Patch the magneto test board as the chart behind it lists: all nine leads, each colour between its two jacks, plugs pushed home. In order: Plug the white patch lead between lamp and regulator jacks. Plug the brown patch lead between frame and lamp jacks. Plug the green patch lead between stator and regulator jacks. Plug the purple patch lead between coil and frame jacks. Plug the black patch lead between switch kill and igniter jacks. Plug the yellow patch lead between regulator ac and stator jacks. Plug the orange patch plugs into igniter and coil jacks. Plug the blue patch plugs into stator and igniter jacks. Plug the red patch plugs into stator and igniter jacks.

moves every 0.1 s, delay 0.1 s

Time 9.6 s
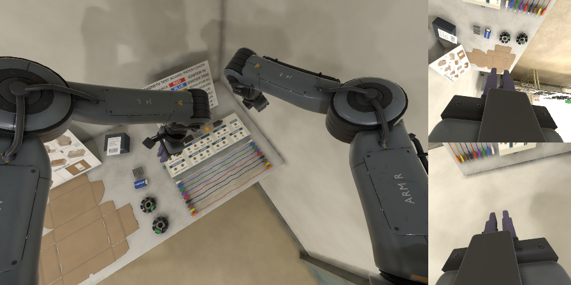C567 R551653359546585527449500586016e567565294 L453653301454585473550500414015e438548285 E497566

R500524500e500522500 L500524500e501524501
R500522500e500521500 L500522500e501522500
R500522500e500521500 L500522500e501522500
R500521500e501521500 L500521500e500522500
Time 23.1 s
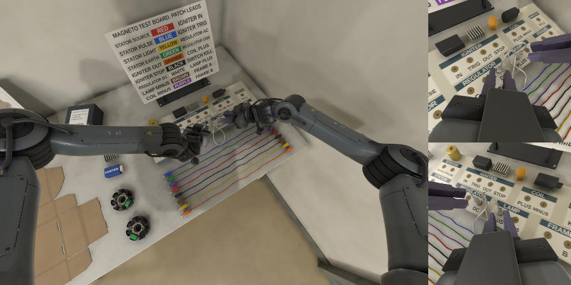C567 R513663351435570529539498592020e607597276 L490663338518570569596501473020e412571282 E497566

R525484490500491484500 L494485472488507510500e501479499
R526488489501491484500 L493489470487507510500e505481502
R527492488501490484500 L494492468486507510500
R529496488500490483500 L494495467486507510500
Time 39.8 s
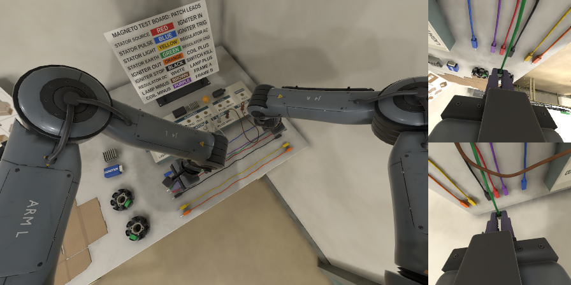C566 R570663341548583529460492591011e585563291 L464663277452584474555506417011e449552285 E497566

R475483492501509517500e512478494 L501483508512494490500
R470485493501509517500 L499485510513494490500
R465487493500508517500 L497487511513493490500e461488492
R461489492500508517500 L494489512512493490500e459492491
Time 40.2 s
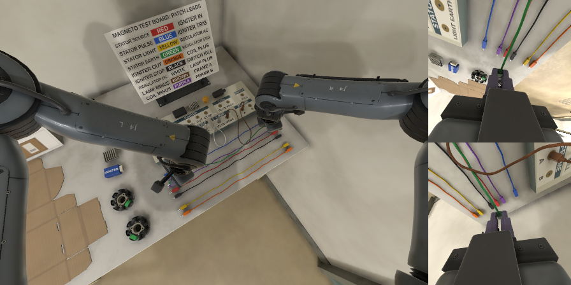C566 R558656337528593525476482595011e592556288 L464656281467594488565513425011e433543283 E497566

R458490492501509517500 L492490513513494490500
R455492492501509517500 L490492513513494490500
R452495491500508517500 L489494513513494490500
R450497491500508516500 L487496513513494491500e459506485
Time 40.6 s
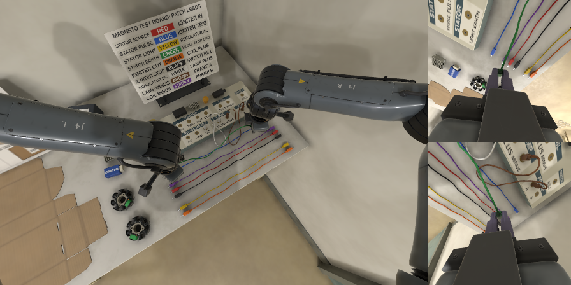C567 R539652334507597523494477597011e594556288 L460652287483598504574516435011e416540278 E497566

R449497492501509516500 L486497513513493491500e456514484
R449499492501509517500 L486499514513493490500e457515481
R450500493501508517500 L487501516513494490500e459517479
R452503494501508517500 L489503516512494490500e462520478
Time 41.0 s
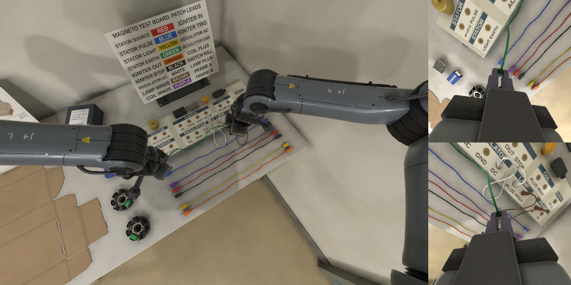C566 R516651330486596525513477596011e592561289 L454651293496597523583516446011e397544271 E497566

R454504496501508517500 L490504517513494490500e463523476
R458505499501509517500 L491506519513494490500e466530476
R462506502501509517500 L493506520513494490500
R467508504501508517500 L497507522513494490500
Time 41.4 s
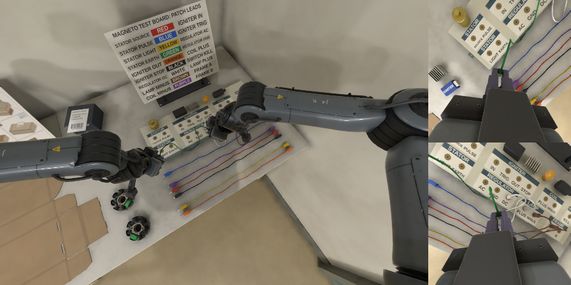C567 R496653329466589529532482593011e589569290 L450653301507591541589513457011e381555261 E497566

R472509507501508517500 L500509523513494490500
R479510510501509517500 L504511524514494490500
R484512512501509517500 L506512525514494490500
R489514513501508517500 L509513524513494490500
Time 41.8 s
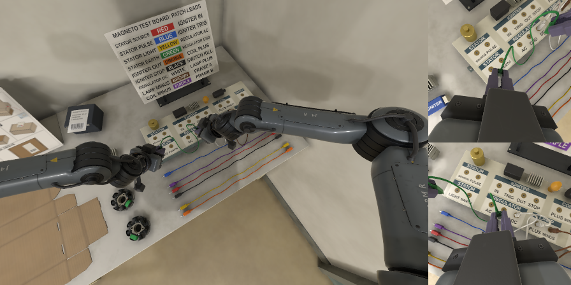C567 R485657332448578535547491588011e590580289 L450657311515579560595507468011e373565253 E497566

R494515513501508516500 L509514522512494490500e498531494
R500517511501505510500 L508516517509496494500e501527499
R502518508501502504500 L506517511
R502512505 L505511506
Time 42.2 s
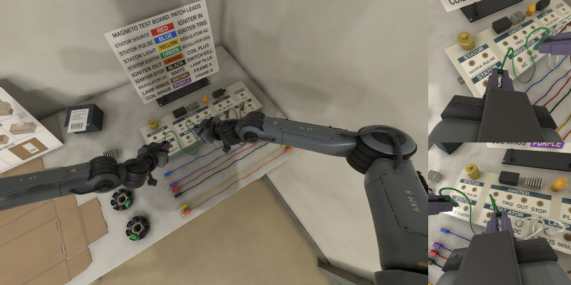C567 R482664337438567541556500583011e593592285 L453664320517568572597501476011e373577251 E497566

L503504503500501499500
hold
hold
R500503500 L502501500
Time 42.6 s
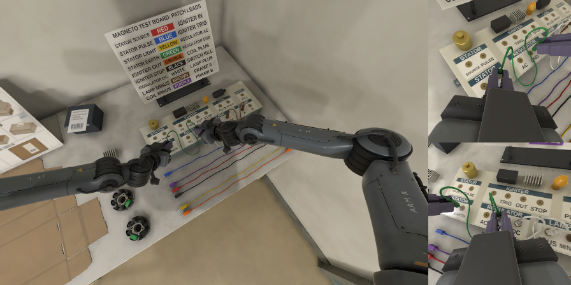C567 R482666338438567542556500583011e593594285 L454666321518567572597500475011e374579253 E497566

R500505501 L502502500
R501506500 L501505500
R501506499 L500507500
R500505499
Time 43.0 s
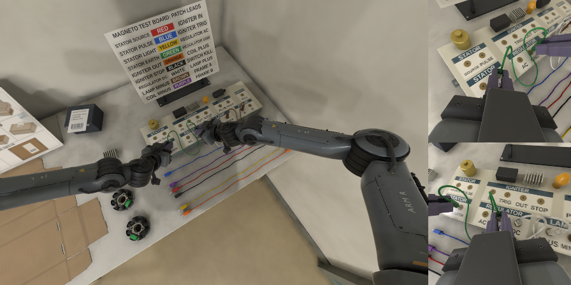C567 R483668338438567542556500583011e593595284 L455668321518567572597500475011e375580253 E497566

hold
hold
hold
R504511497499500498500 L500509496499501501500
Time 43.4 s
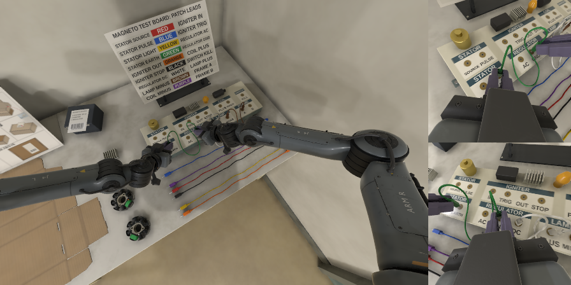C566 R482668338438567542556500583011e593595284 L454668321518567572597500475011e375581253 E497566

R507519494498500496500 L498515493498501502500
R509520492498500496500 L498515491497501502500
R510520491497500495500 L497514489496501502500
R510517491 L497514488e499508496
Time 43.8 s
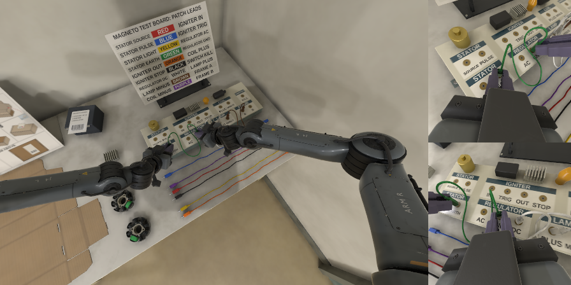C566 R483671337438567542556500583011e593597283 L454671320519567572597501474011e375582252 E497566

R509515492e498498502 L498509490e497507495
R504508496499500498500e498497502 L499504495498499500500
R499501501500501500500 L501499501500498499500
R498499502500501501500 L502498502501498499500
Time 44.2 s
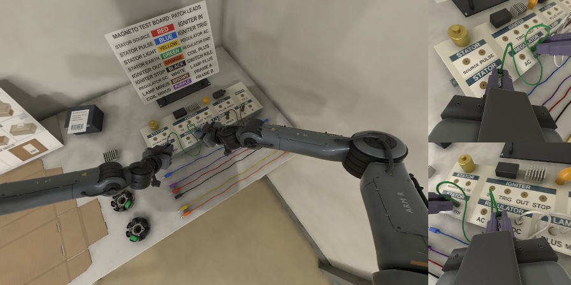C566 R483671337438566542556500583011e593596284 L454671320519567572597500474011e374584251 E497566

hold
hold
R499500501500500500510 L501499500500501499510
R500501500500500500509 L501500499500501500509
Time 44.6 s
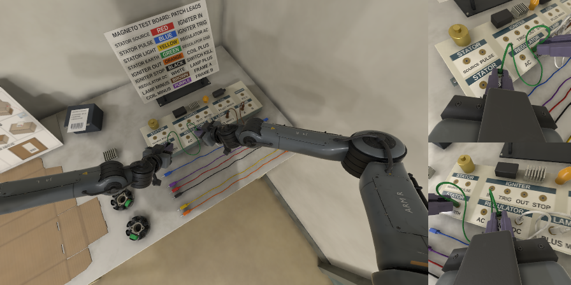C567 R483671337438567542556500583011e592596284 L454670321518567572597500476011e375584252 E497566

R501501500
L500501499
hold
L500500500
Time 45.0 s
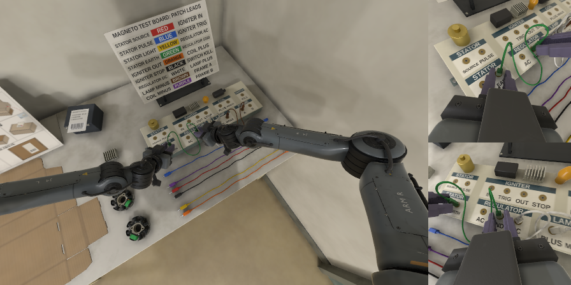C567 R483671337438567542556500583020e592596284 L454671320518567572597500475020e374584252 E497566

hold
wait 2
R505489497 L499489495
R510478495500499499500 L499478490499500500500
R516476496500497494500 L501476487496502503500
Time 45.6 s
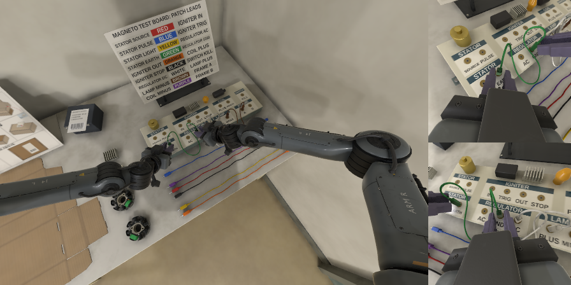C567 R485667336438567542556500583020e594595284 L454667319518567572597500475020e374583251 E497566

R520478496500494490500 L502478487492505506500
R523481498499491487500e507468505 L501481487489506508500e504478512
R526485498499490485500e503467506 L501485486488506509500e509477519
R528488499499490484500 L503489485488507509500e513479521
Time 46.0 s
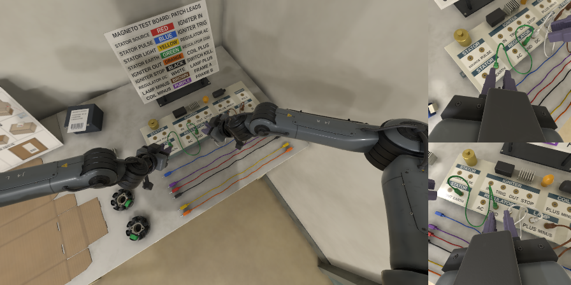C567 R494658335446576536547492588020e599585285 L455658312517577562594505468020e372576251 E497566

R530492499499490484500 L504492485488507509500
R532494501499490485500 L504495485488506510500
R533496502499490485500 L505497485487506510500
R534499503499490484500 L506499486487507510500
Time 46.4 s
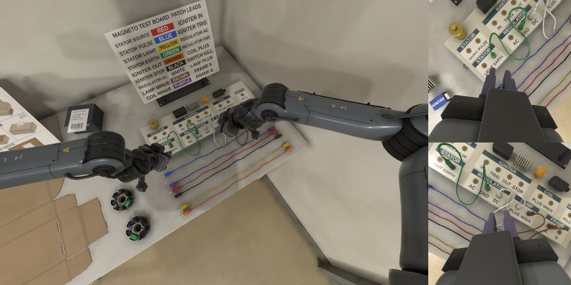C567 R507655335460587528530484594020e600573286 L456655306511588546589511457020e379567259 E497566

R535502504500491484500 L506501486488507510500
R535503504500491484500 L506503486488507509500
R536505504499490484500e495484502 L507505486488507509500
R535506505499490485500e493485503 L507507487488506509500e530488520
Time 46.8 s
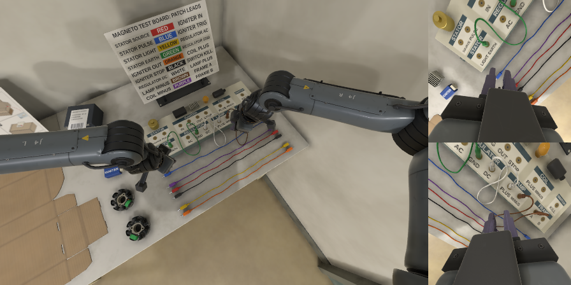C567 R523655337478595523511479597020e600567286 L459655300502596528582514445020e389563269 E497566

R534507506499491485495 L507508487488506509495e534483520
R534509506500491485500 L506509488488507509500e535483518
R533511505500490484500 L506511488488507509500e537488517
R532512505500490484500 L506512489488507509500e535497515
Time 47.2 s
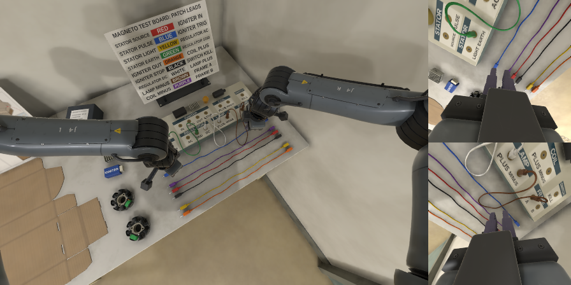C566 R538659339497598520492480598015e597562287 L462659294490599511574514434015e403557277 E497566

R531512507500491485500 L505513490488507509500e533504513
R529514506499491485500 L505514490488507509500e535503512
R526514505499490485500 L505514491488507509500e540499511
R524515504500490485500 L504515493489507509500e540504509
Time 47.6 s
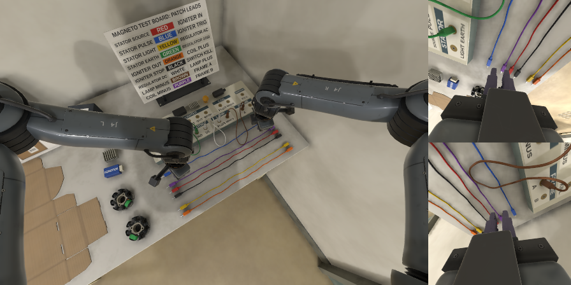C567 R552665342517596520473485595015e592561289 L464665290477597494564511424015e418556283 E497566

R522516504500491484500 L503515493489507509500e541507507
R518516504500491484500 L502515493488506509500e543507505
R514515504500491485500 L501515495489506509500e539510504
R511515503500491487500 L500516496490506508500e534516502
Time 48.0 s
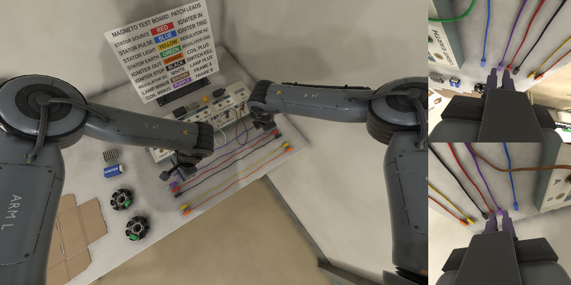C567 R561671344536590524457493590015e583564292 L465671287462591480555505417015e437558287 E497566

R507515502500492489500 L500515497491505506500
R503510501500496493500 L500510498495503504500
R500502500
hold
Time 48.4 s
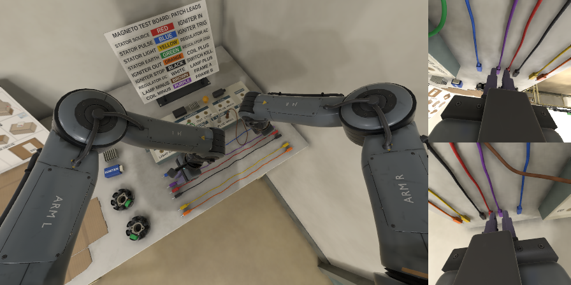C567 R563677345545585527448500586015e575569293 L465677285454585474550500413015e449565287 E497566

hold
R507501504503499496500 L493501497497500504500
R514503508505498492500 L486502493495500508500e515504499
R514505508506498491500e493514500 L485505492495500509500e521504497
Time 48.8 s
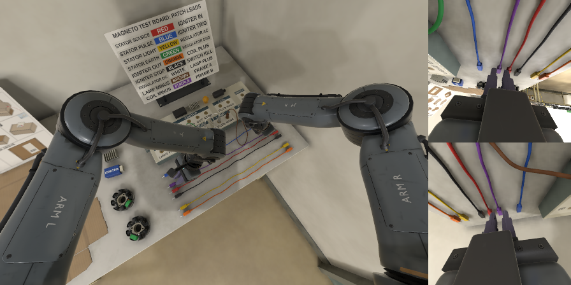C566 R565677346549582530448500585015e575569293 L463678285450582471550500413015e450566287 E497566

R512507507506498491500e494519500 L487507494495500509500e522510496
R507511504503499494500e495519499 L492511495496500506500
R503513501e496514499 L497512497
R500508501e496505500 L499507500
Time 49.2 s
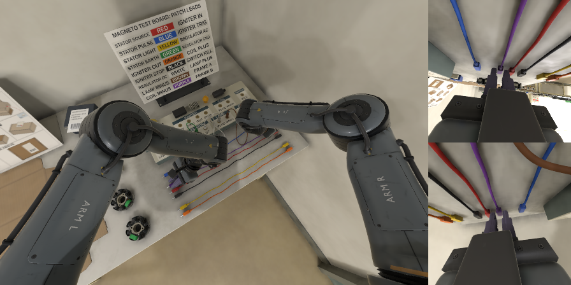C567 R570681348556574536446501584015e572576293 L458681282442574466550500413015e458570286 E497566

R500503501
hold
R500499500501500500485 L500500500501500500485
R500500500
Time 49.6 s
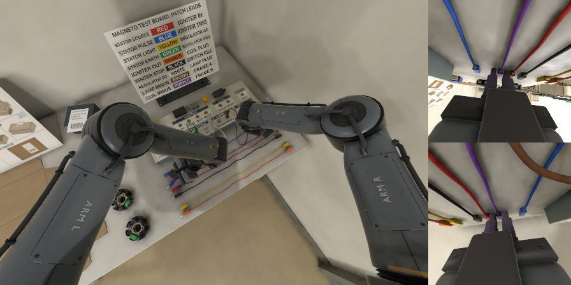C567 R570682348556574536446500584015e571577293 L458682282442574467550500413015e458571285 E497566

L500500500
hold
hold
hold
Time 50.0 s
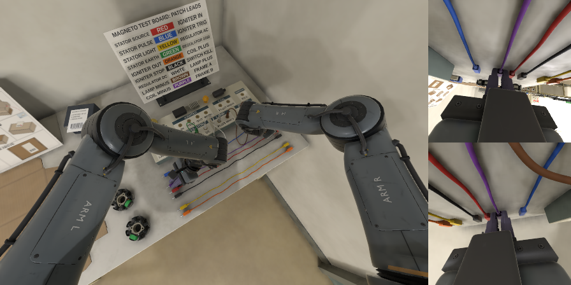C567 R570682348556574537446500584011e571577293 L458682282442575467550500413011e458571285 E497566

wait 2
R501487499 L501487499
R502474496 L502474496
R507469489500501502500 L508470490501500499500e494472501
R510471482499502504500 L512471484502498498500e497466499
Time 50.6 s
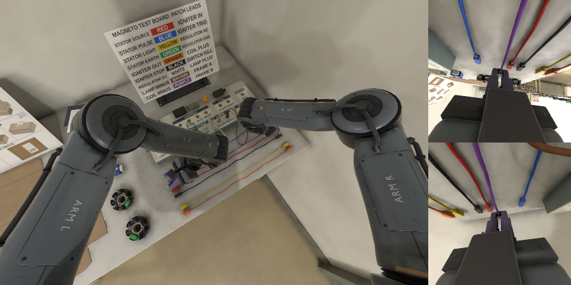C566 R570675347556574537446499584011e574573293 L459675281442575468550501413011e457567286 E497566

R507474484499505508500 L514473489507496495500e490466498
R500476492500508513500 L514475501511493493500e477469499
R494478499500509516500 L514476512513492492500e476473498
R493480502500510517500 L516477519513492491500
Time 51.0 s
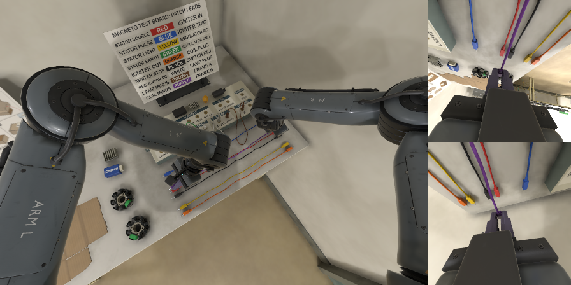C567 R572663341547582532454492588011e587562291 L465663279451583474556507418011e451553285 E497566

R493483503500510517500 L519479524513492491500
R492485505500509517500 L520481528514492491500
R490486508500509517500 L521482533514493491500
R490488510500509517500 L523483537514493491500
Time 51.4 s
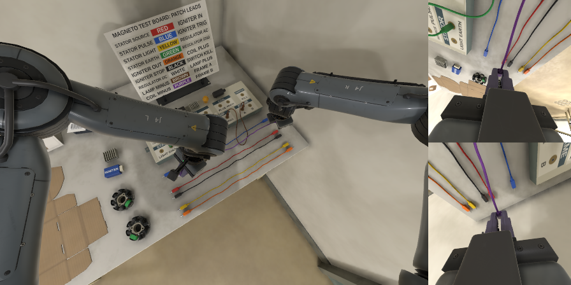C567 R569656343528592526471482594011e598558286 L474654290465593488567515428011e443544284 E497566

R489491512501509516500 L524485541514492492500e499490497
R489493513501509516500 L524487544514492491500e499497499
R488494515500509517500 L525489546514493491500
R487495516500509517500 L525491547514493491500
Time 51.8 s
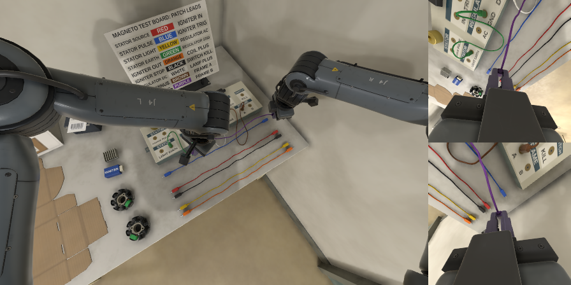C567 R564652349508597524490476597011e605558283 L484648309479598504578520440011e441540283 E497566

R488497517501509516500 L526493549514493491500
R488499517501509517500 L525495550514492491500
R487500518500509517500 L525497550514492491500e512509502
R488502518500509517500 L525499550514493491500e515510502
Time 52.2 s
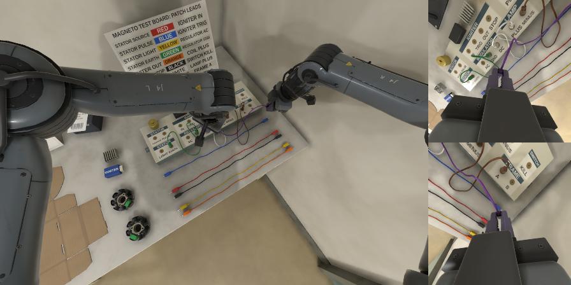C567 R558651356487596525510476597011e608562281 L495645330490597523587520454011e444543284 E497566

R487503518501509516500 L524501549515493491500
R488504518501509516500 L523504547515493491500
R489507517501509517500 L522507545514493491500e510532506
R489508516501509517500 L520509544514492491500e509536505
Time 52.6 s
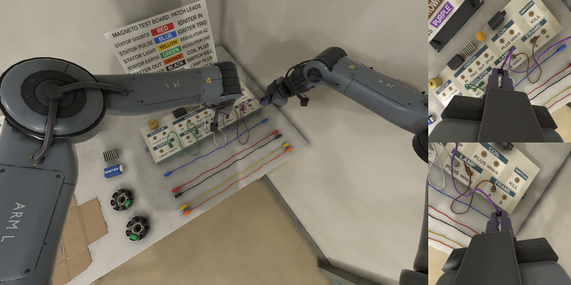C567 R552653364467590529529481594011e609568281 L506645352499590543593516468011e451549285 E497566

R490509515501509517500 L518512540515492491500e509535503
R491510514500509517500 L517515537515493492500e512535501
R492512513500509516500 L515518533514493492500e512534500
R492513512501509516500 L513520528514493491500e508535498
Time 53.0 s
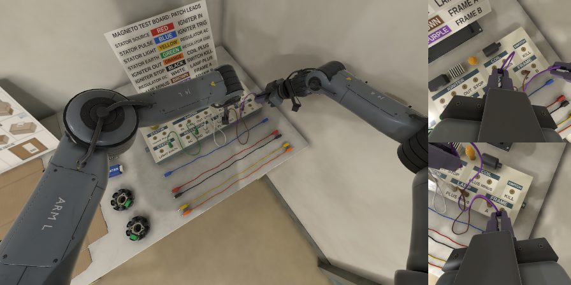C567 R548657371450579535545490589011e610578280 L514651370504579561598509482011e456565286 E497566

R494514509501508515500 L510524522513494492500e508536496
R496515506501507512500 L508527516511495494500e509537494
R497515505501504507500 L505527510507497496500
R499514502 L503524505
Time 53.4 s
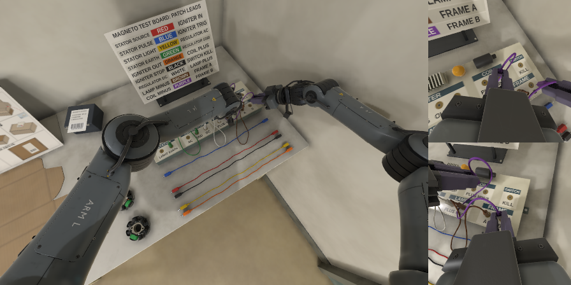C567 R546663375439568542556499583011e610587278 L518661379505567574600500492011e460580284 E497566

R499506501500500500500 L501514502
L501505500
hold
hold
R499502500 L500502500
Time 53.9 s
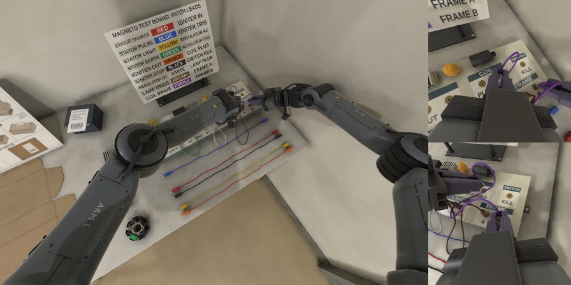C567 R545666375439567542556500583011e609590278 L518666380506566575600500493011e463586282 E497566

R499504500 L500504500
R499506499 L500506499
R500506499 L500507499
R501504500
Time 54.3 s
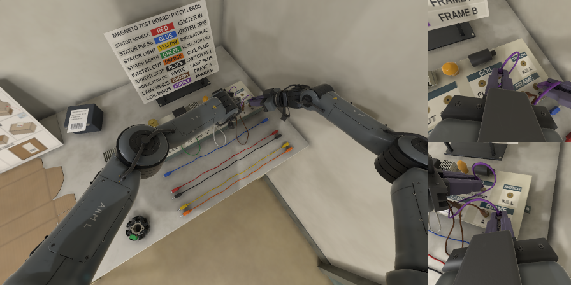C567 R545667375439567542556500583011e608591278 L518667380506566574600500492011e463587282 E497566

L500503499499500500500
hold
hold
R502512495498500499500 L499510495498500501500
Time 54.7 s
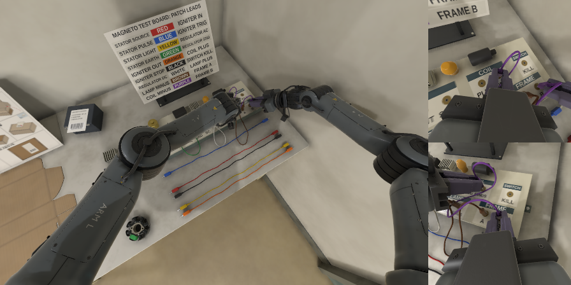C566 R545668375439567542556500583011e608591278 L518668380506567574600500493011e464588282 E497566

R504520492496501497500 L498517492496501501500
R505521489496501497500 L498518490496501501500
R506521487496501496500 L497517488496500501500
R507517487 L497515487496500502500
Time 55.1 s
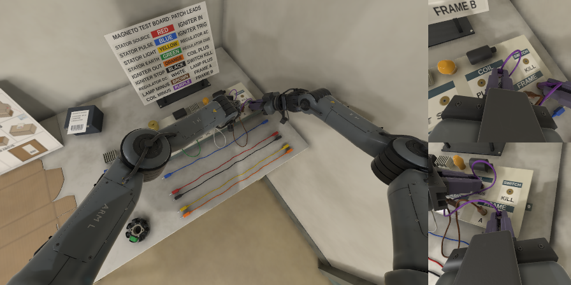C566 R545671374439568541557501582011e608593277 L518671379506567574600500492011e464590280 E497566

R506516488496500497500 L497512488
R503508494499500499500e498497502 L498506494498500500500
R499500500501500500500 L500499500501499499500
R498498501 L500498501
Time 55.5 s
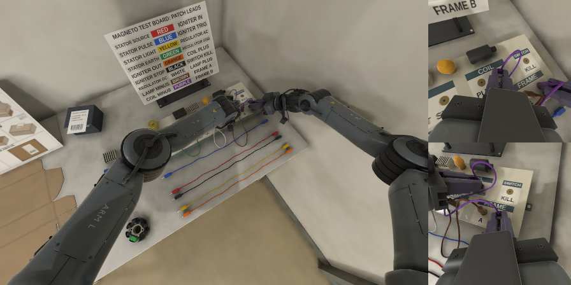C566 R545671374439567542556500583011e608592277 L518671379506567574600500492011e464590281 E497566

R498498501500500500500
L501498501501500500500
hold
hold
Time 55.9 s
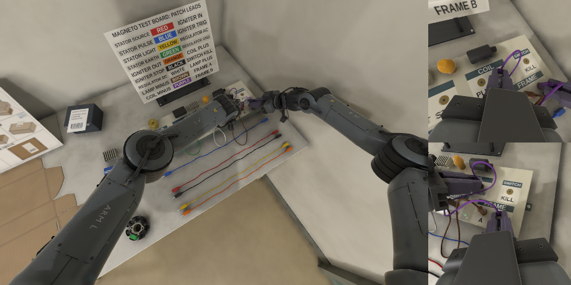C567 R545671375439568542557500582011e607592279 L518671380505567574600500493011e465590281 E497566

R499500500500499500510 L500500500500500500510
R499501500500499500509 L500501499500500500509
R500501499
hold
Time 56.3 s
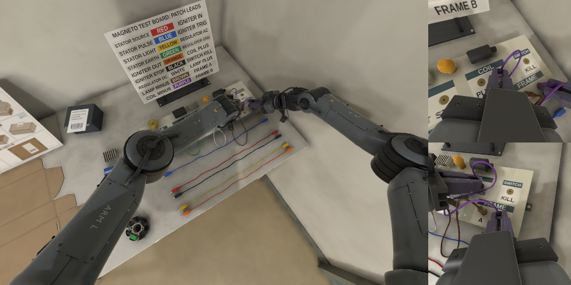C566 R545671375439568541556500583013e607592279 L518671380505567574600500493011e465591280 E497566

hold
R500501500
hold
hold
hold
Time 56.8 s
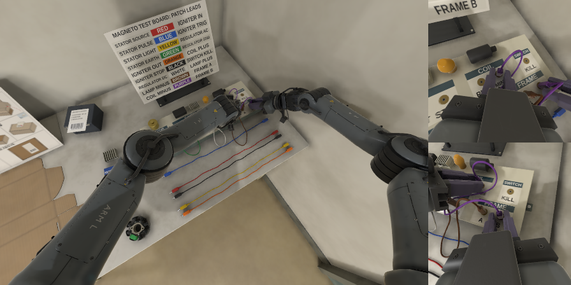C566 R545671375439568541556500583020e607592278 L518671380505567574600500493020e465591281 E497566

R504489497 L499490494
R508479493 L497479487499501500500e476477512
R511475491500497495500 L495476481496503502500e475471512
R510477489500494490500 L493478475492505505500
